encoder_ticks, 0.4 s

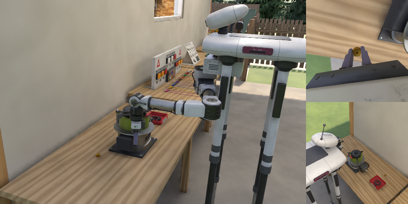R joints -111 88 91 112 92 89 -24, 504 384 173, 1 1 -100, 40 -92 -1, 23. Torso joints 668. Base. Camera -17 1576 850, 32 -89 -33, -94 -35 3
780,3054,3080,3319,3100,3065,1774,23,668,0,0,2048

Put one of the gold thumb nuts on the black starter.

837,3128,2995,3386,2992,3113,1073,12,668,0,0,2048
